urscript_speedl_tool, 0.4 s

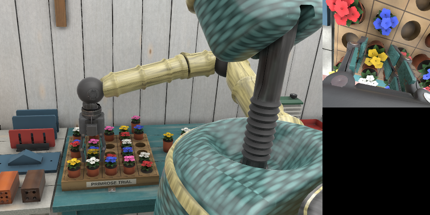R -209 550 931, -1 100 0, 98 0 18, 46. Base. Camera 1475, 2 37 93, 100 -5 0

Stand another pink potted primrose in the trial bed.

speedl(in_tool([0.019, 0.076, -0.113, -0.02, -0.01, 0.00]), a=5)
rq_move(127)
set_base([0.000, 0.000, 0.000])
